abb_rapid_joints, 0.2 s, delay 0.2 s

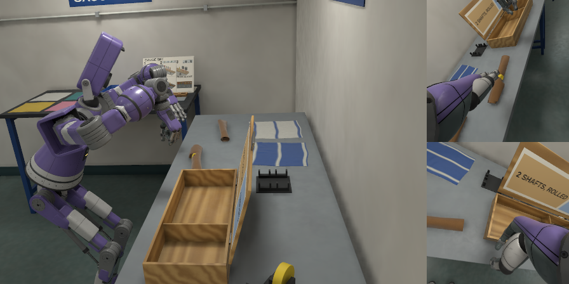R joints 138 50 -81 103 -86 105 -107, 481 -192 1073, -39 15 -91, 85 -31 -42, 8, tips 15 29 123, 16 63 124, 6 43 74, -10 41 66. L joints 144 74 -87 128 103 -81 17, 392 217 1043, -16 13 -98, -75 63 21, 30, tips 55 -104 74, 27 -143 97, 5 -153 102, -18 -145 97. Torso joints 362. Base. Camera 851 -1612 1628, -12 92 -37, 99 10 -6
T_ROB_R: MoveAbsJ [137.9,49.7,-80.8,102.6,-86.3,105.5,-106.9], vmax, fine, tool0;
T_ROB_R: g_MoveTo 8.4;
T_ROB_R: Set_thumb [15.3,29.5,123.3];
T_ROB_R: Set_index [15.8,62.6,124.2];
T_ROB_R: Set_middle [6.1,43.1,73.7];
T_ROB_R: Set_ring [-9.7,40.6,65.8];
T_ROB_L: MoveAbsJ [143.7,74.2,-86.9,128.3,103.5,-81.2,16.6], vmax, fine, tool0;
T_ROB_L: g_MoveTo 29.5;
T_ROB_L: Set_thumb [55.1,-103.8,74.4];
T_ROB_L: Set_index [27.0,-143.4,96.7];
T_ROB_L: Set_middle [4.5,-153.2,102.0];
T_ROB_L: Set_ring [-17.7,-145.1,97.5];
Set_torso [362.3];
Set_base [0.0,0.0,0.0];

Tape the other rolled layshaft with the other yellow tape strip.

T_ROB_R: MoveAbsJ [137.9,49.7,-80.8,102.3,-86.2,105.6,-107.1], vmax, fine, tool0;
T_ROB_R: g_MoveTo 14.4;
T_ROB_R: Set_thumb [14.6,25.8,124.0];
T_ROB_R: Set_index [15.1,67.6,124.9];
T_ROB_R: Set_middle [6.0,43.2,73.9];
T_ROB_R: Set_ring [-9.7,40.4,66.2];
T_ROB_L: MoveAbsJ [143.7,74.0,-86.8,128.3,103.4,-81.2,16.5], vmax, fine, tool0;
T_ROB_L: Set_thumb [55.0,-103.9,74.1];
T_ROB_L: Set_index [27.1,-143.2,96.3];
T_ROB_L: Set_middle [4.5,-153.1,102.1];
Set_base [0.4,-0.8,0.0];
